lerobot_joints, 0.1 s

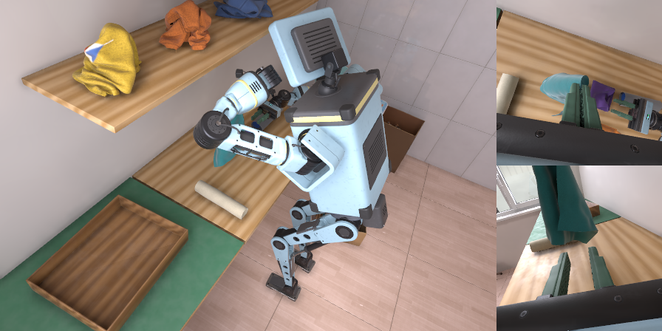R joints 51 54 -45 119 -55 33 108, 426 -89 175, 17 98 -13, 99 -17 0, 27. L joints 139 40 -77 135 84 -93 98, 418 112 383, 59 -13 -79, -1 -99 16, 2. Torso joints 398. Base. Camera -139 1115 1149, 31 -65 -69, -85 -51 10
{"right_j1.pos": 51.3, "right_j2.pos": 53.9, "right_j3.pos": -44.7, "right_j4.pos": 118.9, "right_j5.pos": -55.2, "right_j6.pos": 33.2, "right_j7.pos": 107.9, "right_grip.pos": 25, "left_j1.pos": 139.4, "left_j2.pos": 40.0, "left_j3.pos": -76.5, "left_j4.pos": 135.2, "left_j5.pos": 84.1, "left_j6.pos": -93.0, "left_j7.pos": 98.4, "left_grip.pos": 2, "t1.pos": 397.7, "forward.pos": 0.0, "left.pos": 0.0, "turn_left.pos": 0.0}

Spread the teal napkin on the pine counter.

{"right_j1.pos": 51.3, "right_j2.pos": 53.9, "right_j3.pos": -44.7, "right_j4.pos": 118.9, "right_j5.pos": -55.2, "right_j6.pos": 33.2, "right_j7.pos": 107.9, "right_grip.pos": 24, "left_j1.pos": 139.4, "left_j2.pos": 40.0, "left_j3.pos": -76.5, "left_j4.pos": 135.2, "left_j5.pos": 84.1, "left_j6.pos": -93.0, "left_j7.pos": 98.5, "left_grip.pos": 5, "t1.pos": 397.7, "forward.pos": -0.2, "left.pos": -0.1, "turn_left.pos": 0.0}
